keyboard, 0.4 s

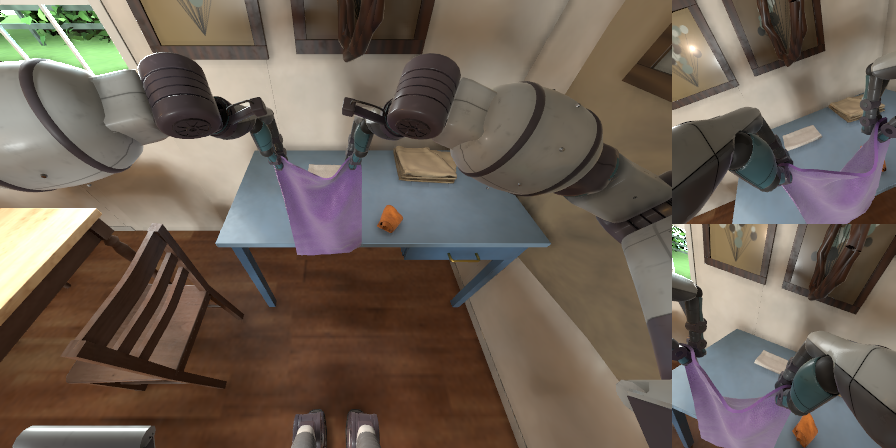R 42 323 481, -27 96 12, 0 -13 99, 0, tips 21 45 154, 30 64 155, 6 63 155. L -140 320 482, 26 96 13, 0 14 -99, 0, tips 18 -43 154, 29 -61 154, 6 -61 154. Base. Head 0 50. Camera 1544, 0 77 64, 100 0 0

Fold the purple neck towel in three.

-
